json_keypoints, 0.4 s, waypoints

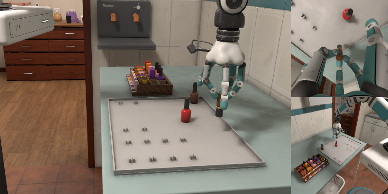R 718 -5 123, 1 1 -100, 97 22 1, 16, tips 0 -16 147, 97 -32 141, 10 13 147, -9 13 147, -99 -32 140. Base. Camera 569 -847 394, -7 94 -33, 100 9 3
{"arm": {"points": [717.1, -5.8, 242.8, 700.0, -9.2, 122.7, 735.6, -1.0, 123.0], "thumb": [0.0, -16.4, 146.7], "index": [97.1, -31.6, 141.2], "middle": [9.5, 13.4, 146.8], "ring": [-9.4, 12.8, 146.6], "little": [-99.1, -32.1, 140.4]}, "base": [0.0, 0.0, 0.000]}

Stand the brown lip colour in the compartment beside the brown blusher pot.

{"arm": {"points": [675.2, 64.1, 293.8, 665.0, 62.4, 173.8, 686.0, 67.2, 173.9], "thumb": [0.0, -8.4, 142.7], "index": [90.1, -29.4, 145.0], "middle": [4.8, 6.8, 143.0], "ring": [-5.9, 8.2, 143.7], "little": [-95.8, -31.0, 142.6]}, "base": [0.0, -0.1, 0.000]}
